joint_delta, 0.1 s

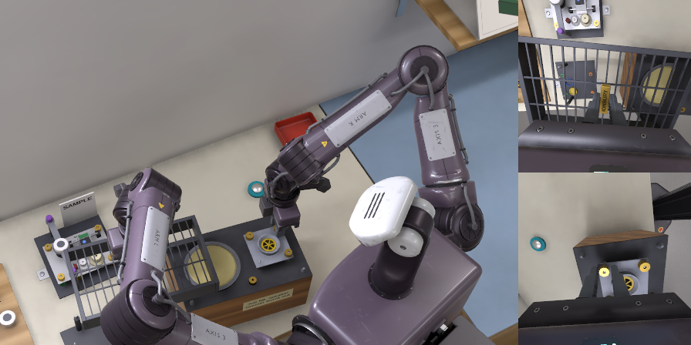R joints 133 24 -126 123 -55 24 121, 385 -87 178, 0 0 -100, -89 45 0, 21. L joints 139 36 -134 105 -69 33 -54, 485 216 245, 0 0 -100, -41 -91 0, 14. Torso joints 817. Base. Camera -234 713 1802, 38 -44 -82, -69 -72 7

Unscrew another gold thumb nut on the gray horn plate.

R500500500501500500500479 L501500500500499501500486 B500500500
